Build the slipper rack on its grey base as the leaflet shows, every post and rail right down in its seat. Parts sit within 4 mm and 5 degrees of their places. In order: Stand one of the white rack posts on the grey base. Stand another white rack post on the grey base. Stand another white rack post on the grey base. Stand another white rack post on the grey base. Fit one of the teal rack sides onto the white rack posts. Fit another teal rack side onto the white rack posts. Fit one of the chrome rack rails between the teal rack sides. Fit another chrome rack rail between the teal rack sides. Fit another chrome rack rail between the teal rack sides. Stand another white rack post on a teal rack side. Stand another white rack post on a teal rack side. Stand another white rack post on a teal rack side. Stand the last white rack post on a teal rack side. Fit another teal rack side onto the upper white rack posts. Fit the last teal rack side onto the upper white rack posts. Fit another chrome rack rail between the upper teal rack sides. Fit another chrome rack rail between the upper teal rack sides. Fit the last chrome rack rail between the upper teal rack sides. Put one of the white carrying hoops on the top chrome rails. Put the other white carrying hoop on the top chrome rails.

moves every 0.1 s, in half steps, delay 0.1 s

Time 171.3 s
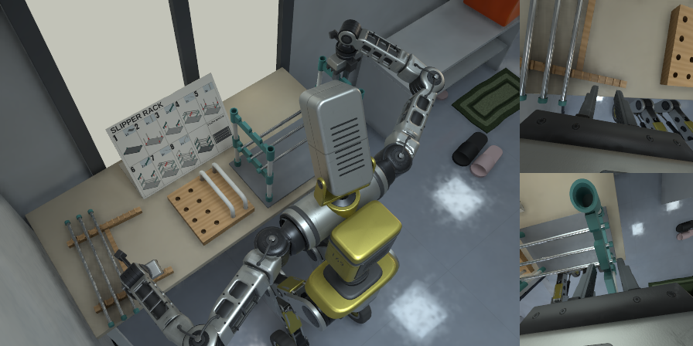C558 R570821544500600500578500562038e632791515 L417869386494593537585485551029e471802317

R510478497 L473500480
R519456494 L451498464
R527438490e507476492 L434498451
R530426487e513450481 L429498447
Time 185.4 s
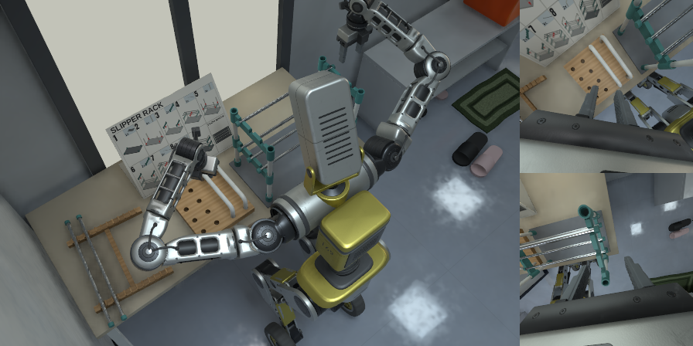C558 R575795548500600500578500562064e630772514 L458827450508596527598498481029e434789371

L431540420496478501500
L433540421497478501500
L433540419497480501500
L431540420497480501500
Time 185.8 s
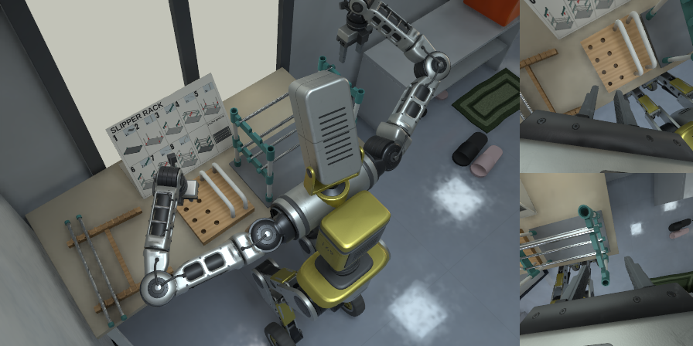C558 R575795548500600500578500562064e630772514 L445834435504597526600497495029e441798351

L431540420497478501500
L431540420496478501500e548530449
L433540421496478501500
L432540423497478501500
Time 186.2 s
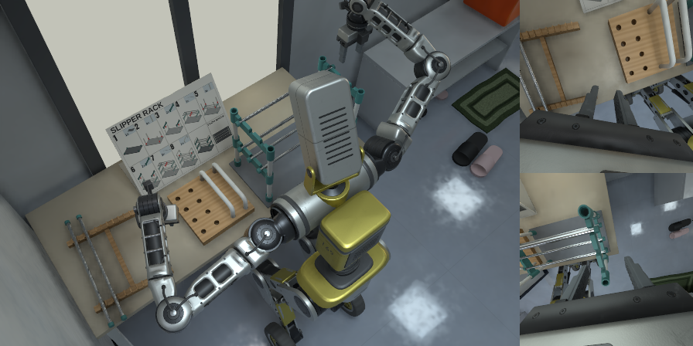C558 R575795548500600500578500562064e630772514 L430843418500597524599498511029e451805337

L431542418497478501500
L431540418497478501500
L433540421497478501500
L433540421497480501500e517508489
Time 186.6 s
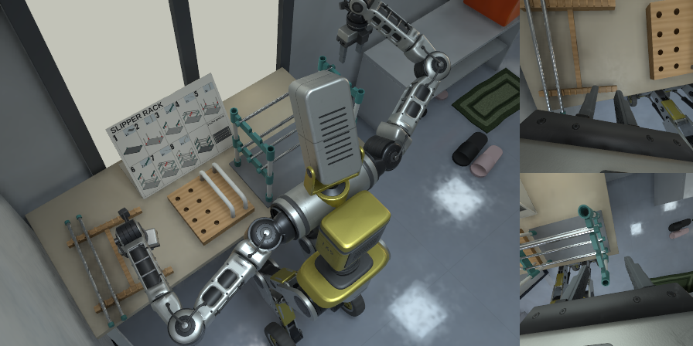C558 R575795548500600500578500562064e630772514 L414853398495597522596498529029e459808330

L431542420497480501500e511510493
L431542420497478501500e503504499
L433542421496478501500e497502503
L441538428496482501500
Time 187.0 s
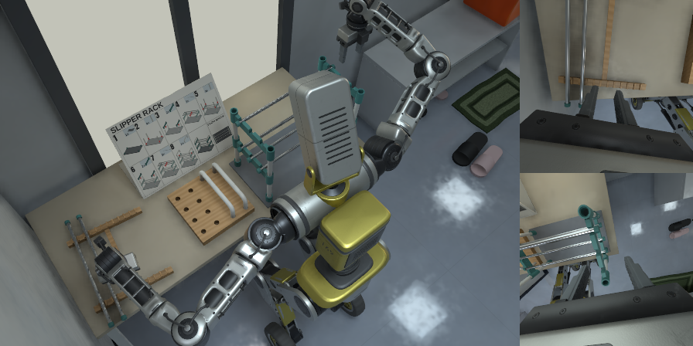C558 R575795548500600500578500562064e630772514 L401861383493598520591498541029e462809328

L452528443497486501500
L467518463499490502500
L484508484499494502500
hold
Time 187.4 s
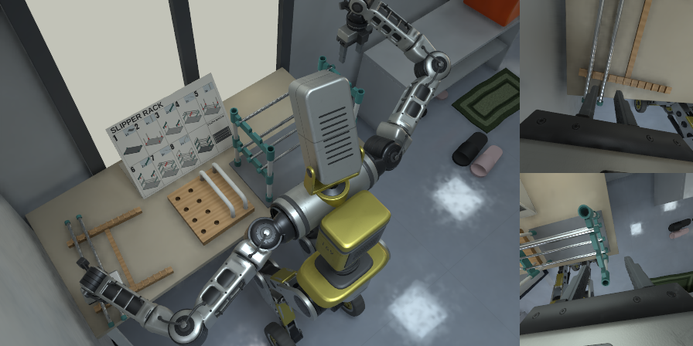C558 R575795548500600500578500562064e630772514 L390867370490598518586499551029e460809329

hold
L486510523
L471522547
L458534570
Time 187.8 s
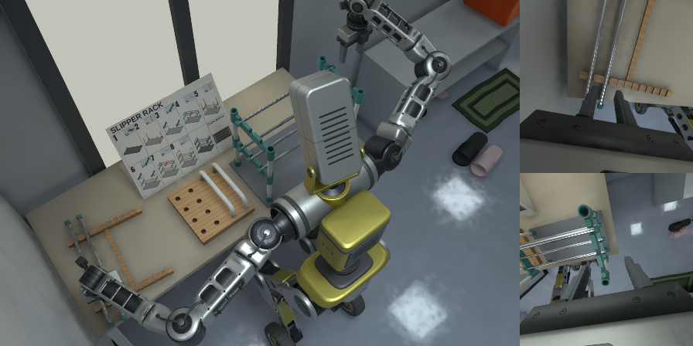C558 R575795548500600500578500562064e630772514 L388869374490598517585500552029e459808330

L452540581
L448542586
L447544585
L451546578
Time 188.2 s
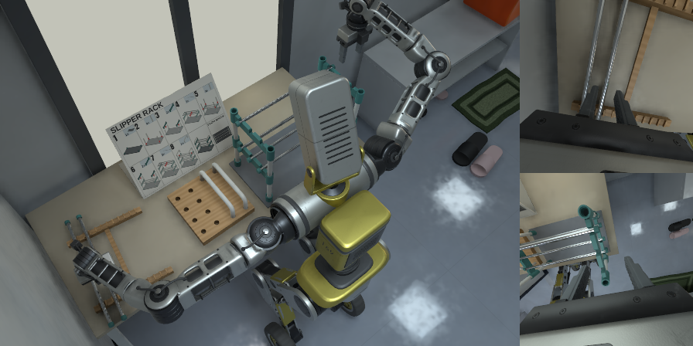C558 R575795548500600500578500562064e630772514 L378878391490598517585500552029e445803344

L460550566
L475552540
L490548516
L497528501
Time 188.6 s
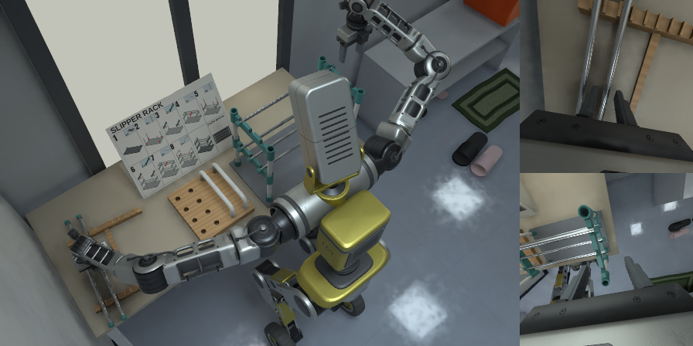C558 R575795548500600500578500562064e630772514 L371889402490598517585500552029e435804363

L500508500
hold
L500500500499500502470
hold
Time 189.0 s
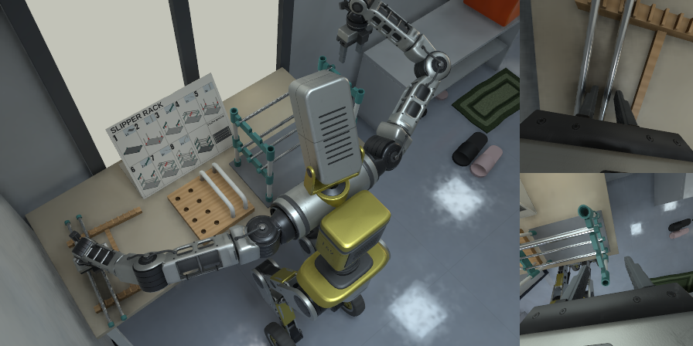C558 R575795548500600500578500562064e630772514 L371891402490598517585500552026e434805365

L500500500500500500500
hold
hold
hold
L502472501
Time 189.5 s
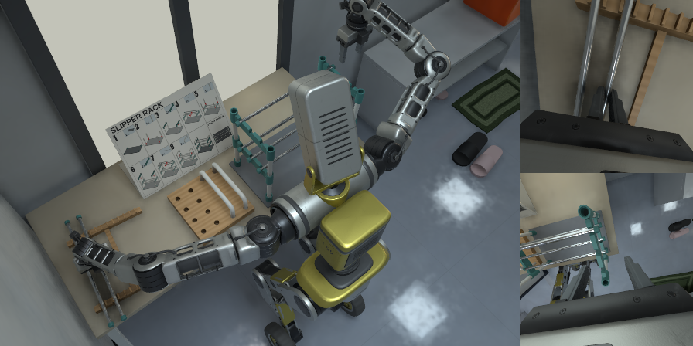C558 R575795548500600500578500562064e630772514 L371891402489598517585500552010e434805365

L507442505
L527424518500504500500
L549422534500510500500
L566426547500516500500
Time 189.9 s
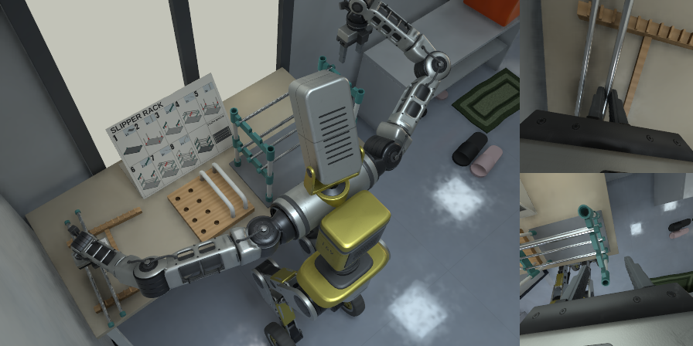C558 R575795548500600500578500562064e630772514 L373881404489598517586500551010e437802359

L574434554501520498500
L578438555501522498500
L578438555501522498500
L578438555501522498500
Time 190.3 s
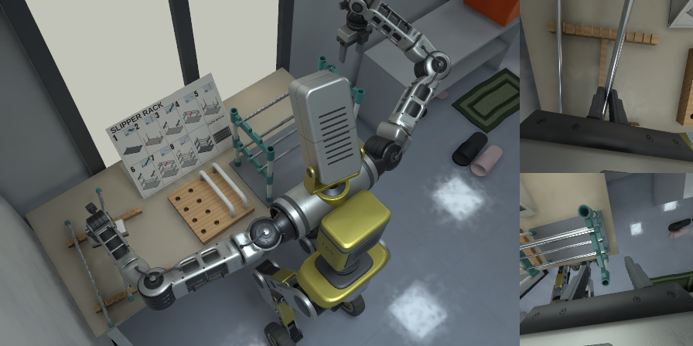C558 R575795548500600500578500562064e630772514 L388866415492598518592501539010e440801351

L578438555499522497500
L579440558498520499500
L579440558500520500500
L578440555501520498500
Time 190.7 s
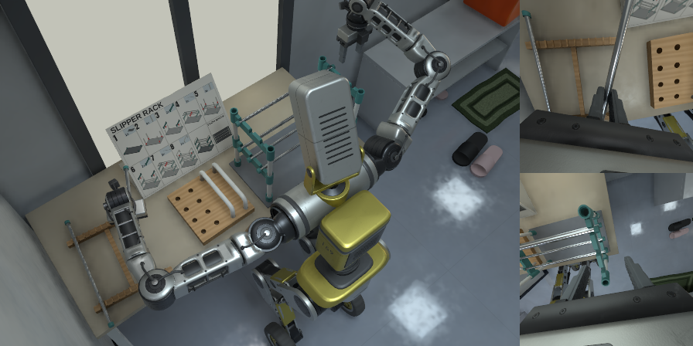C558 R575795548500600500578500562064e630772514 L403854425494598519597501526010e440799351

L578438555501522498500
L580438556501522498500e486470533
L580440556501520498500e485462541
L578440555500520500500
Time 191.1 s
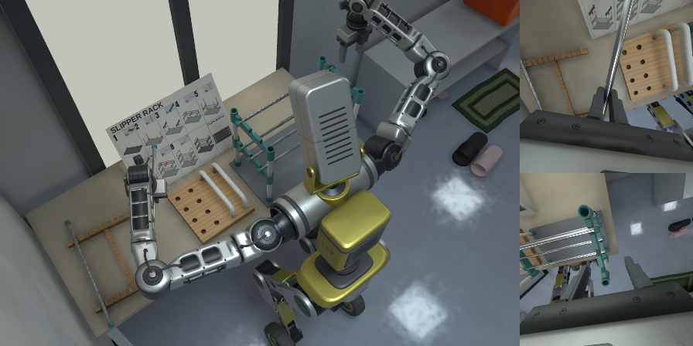C558 R575795548500600500578500562064e630772514 L422839438498598520600501509010e438795357

L578440555500522500500
L578438555501522498500
L578440555501520498500
L578440555501520498500e498450565
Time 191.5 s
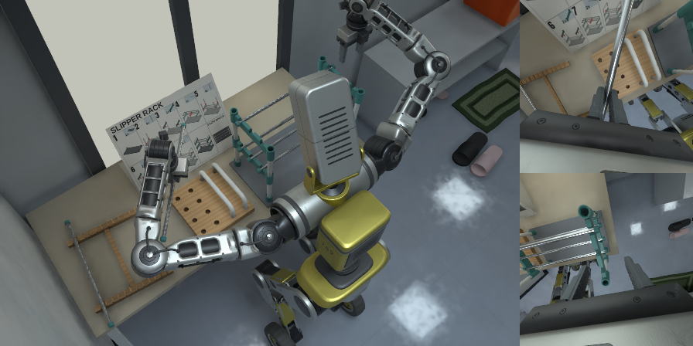C558 R575795548500600500578500562064e630772514 L439826450501598520600501493010e435787368

L578440555500520500500e503446569
L577442557500518500500e508448573
L581448558501518498500e513452577
L585464560501520498500e517458578
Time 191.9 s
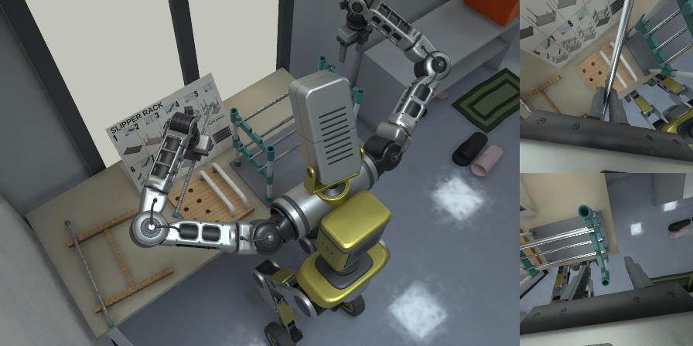C558 R575795548500600500578500562064e630772514 L454815460503598519598501481010e435776383

L590480564500522500500e521464584
L592492564500524500500e524472587
L591498566503524499500e531478587
L592500564503524499500e537480587
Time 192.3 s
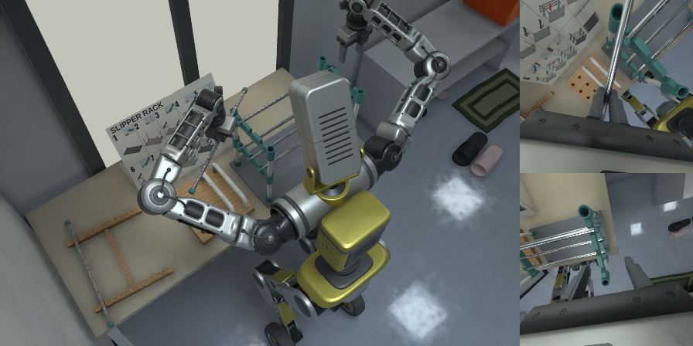C558 R575795548500600500578500562064e630772514 L475808475507598518593500464010e440768402

L594498565500524500500e543484587
L594496565500526500500e550488588
L592498564501526498500e555492585
L592500564503524499500e560496581
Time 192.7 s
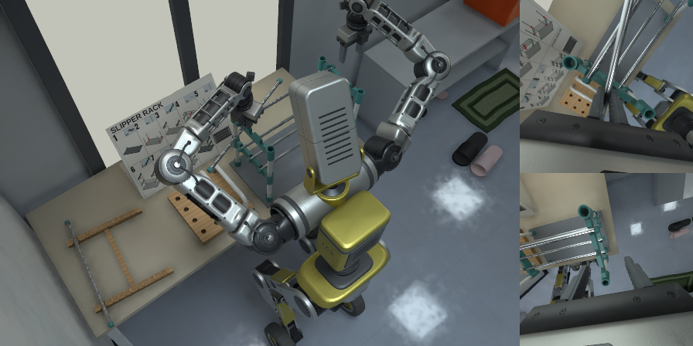C558 R575795548500600500578500562064e630772514 L495808489510598516585500447010e450764421

L592500564503524499500e567500579
L592500564502526501500e574504577
L592500564500526500500e580510573
L588500563500524500500e587512567
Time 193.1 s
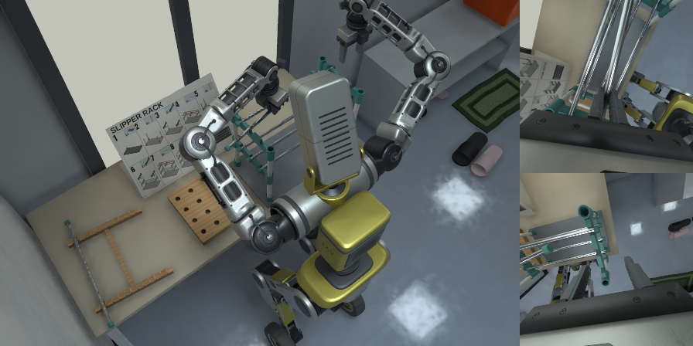C558 R575795548500600500578500562064e630772514 L512808501513598514575500434010e464764438

L581502558503522499500e584514555
L559514542503514499500
L532526524
L511520510
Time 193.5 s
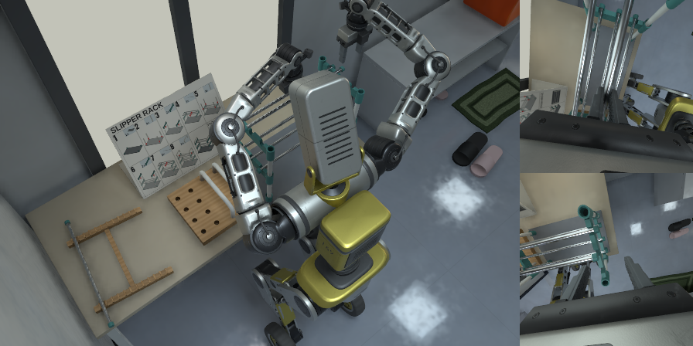C558 R575795548500600500578500562064e630772514 L531808513516598512563500422010e481767450

hold
hold
L498500499
hold
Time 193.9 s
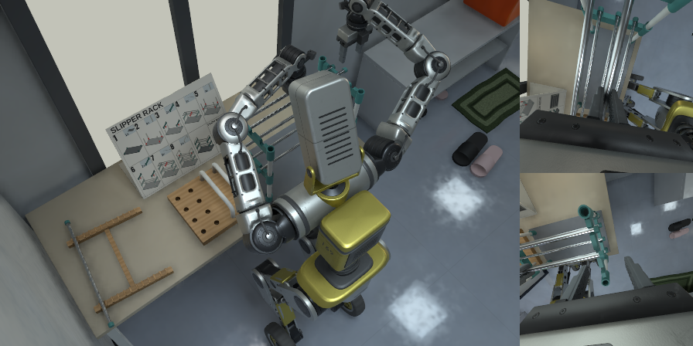C558 R575795548500600500578500562064e630772514 L534812515516598512562500422010e483768451

hold
L500508500
L500518500
L500522500
L500522500
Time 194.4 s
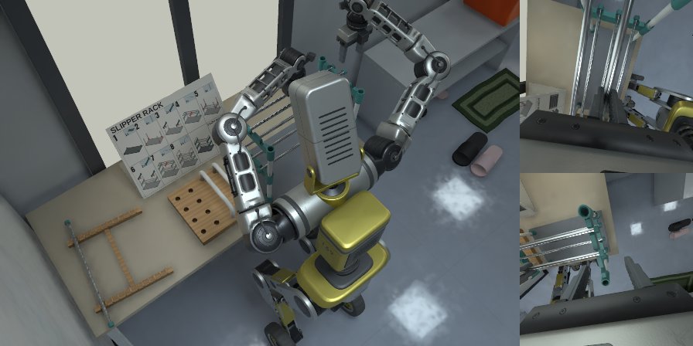C558 R575795548500600500578500562064e630772514 L533814515516598512562500422010e482769451

L500526500
L500528500
L500518500
hold
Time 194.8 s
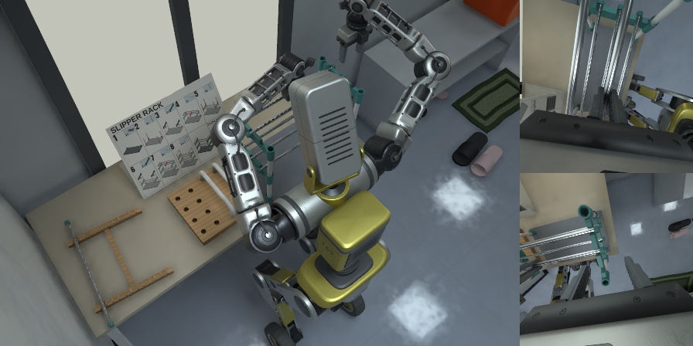C558 R575795548500600500578500562064e630772514 L534819515516598512562500422010e481772452

hold
hold
L500500500
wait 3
L500500500500500500519
hold
hold
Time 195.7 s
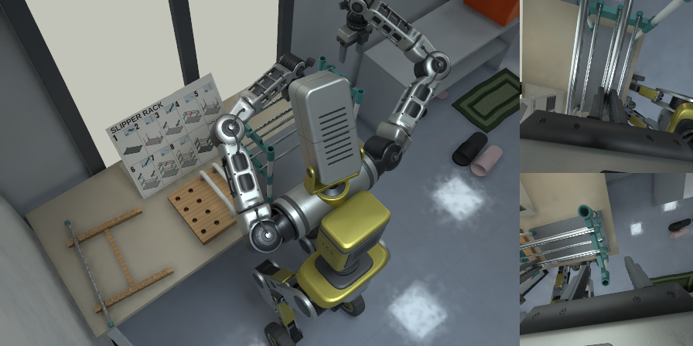C558 R575795548500600500578500562064e630772514 L534819515516598512562500422022e480772452

hold
L500490500
L500468500
L495448496
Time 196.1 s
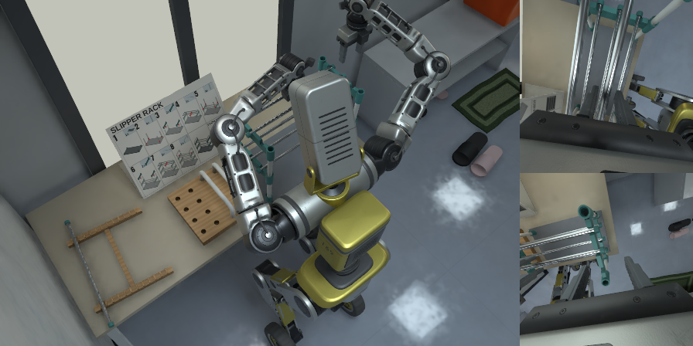C558 R575795548500600500578500562064e630772514 L534819515516598512562500422029e480772452

L483442483499498502500
L465452466500494500500
L445476445500486500500e434474451
L429496430500478500500e415478436
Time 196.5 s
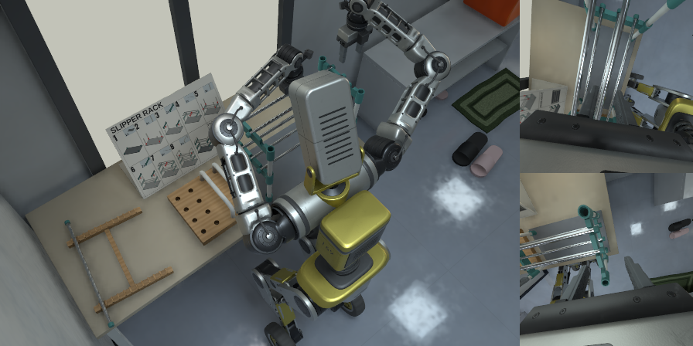C558 R575795548500600500578500562064e630772514 L530808512515598513564500423029e478767449

L421506423500476500500e413486429
L420508421498476499500e417492424
L422508421498476499500e424498420
L422508421498476499500e432502417
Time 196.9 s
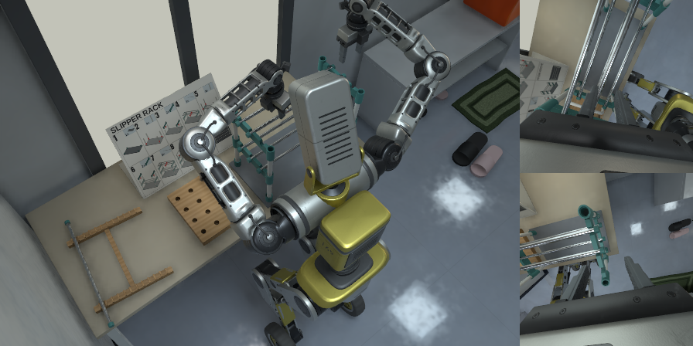C558 R575795548500600500578500562064e630772514 L516808498513598516574501433029e460764434

L422508421497478501500e438508412
L423510424499480502500e445512410
L424518426499482502500e449520410
L424524426498484499500e454526407
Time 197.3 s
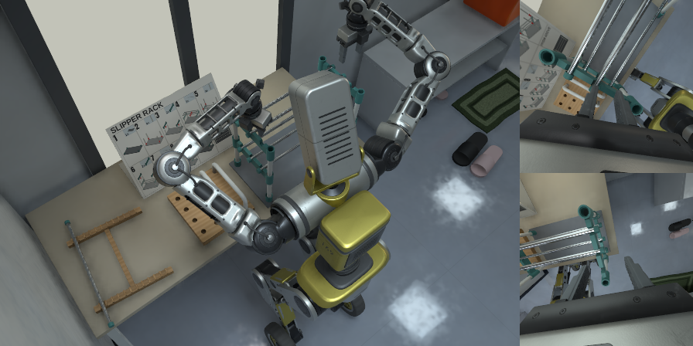C558 R575795548500600500578500562064e630772514 L497810480510598518585501448029e446765415

L426532427498484499500
L427536425498482499500
L427538425497480501500
L426536427499478502500
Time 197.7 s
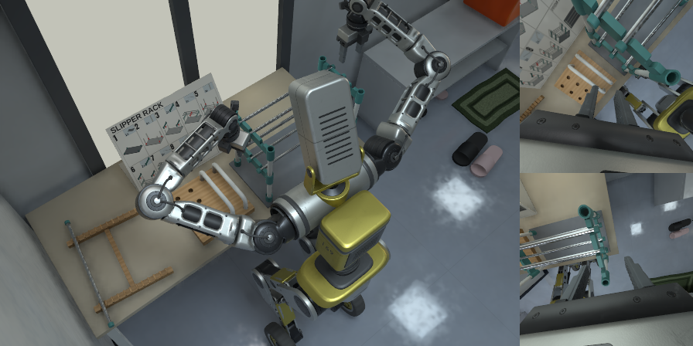C558 R575795548500600500578500562064e630772514 L481816464508598519591500459029e437772394

L426536427500478500500
L426538427498478499500e503550397
L426538427497478501500e512550400
L426536427499480502500e520558403
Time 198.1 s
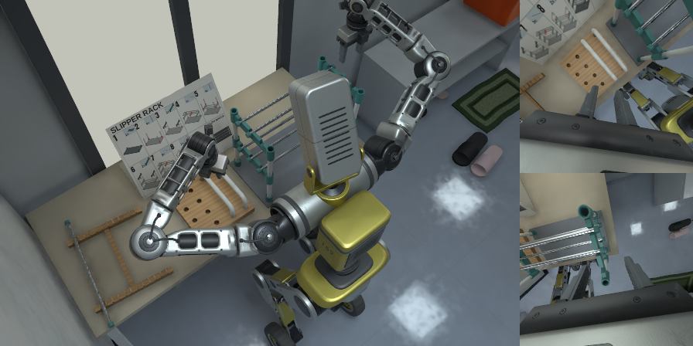C558 R575795548500600500578500562064e630772514 L467823450506598520596500473029e435784372

L427536425500480500500e528560408
L427538425498480499500
L426538427499480502500
L426538427499480502500
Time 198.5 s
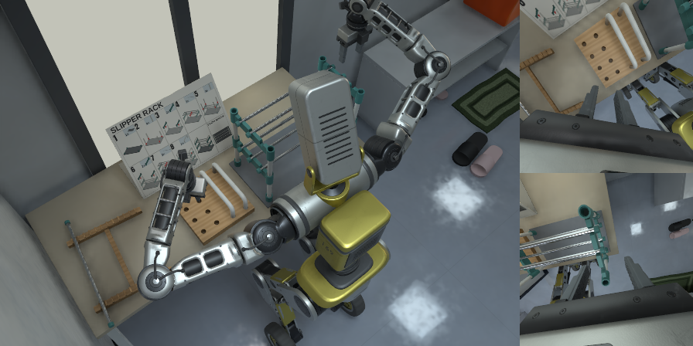C558 R575795548500600500578500562064e630772514 L449832432503598520599499490029e440796352

L426538427499478502500
L426538427498478499500
L426536427498480499500e543538456
L426536427499480502500
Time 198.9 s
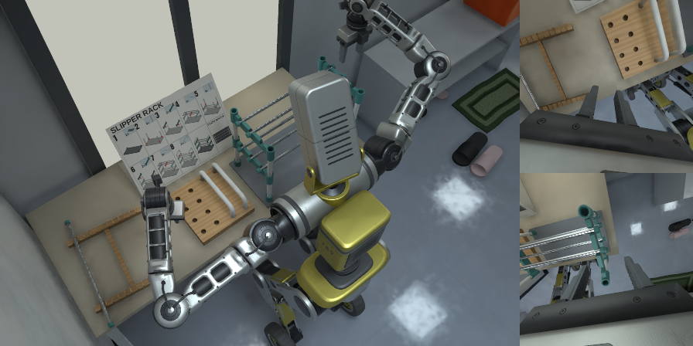C558 R575795548500600500578500562064e630772514 L433840417499598520600499505029e450805338

L426538427499480502500
L427540425499480502500
L426538427499480502500
L426536427500480500500e517508487
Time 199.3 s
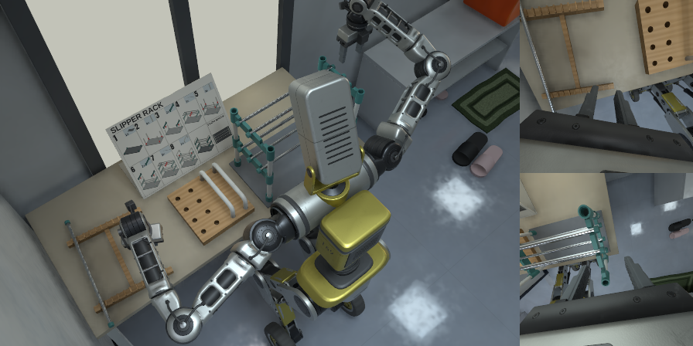C558 R575795548500600500578500562064e630772514 L417849401496598520598500520029e458811331

L426538427500480500500e508512496
L426538427499478502500
L426538427499478502500
L426538427499480502500
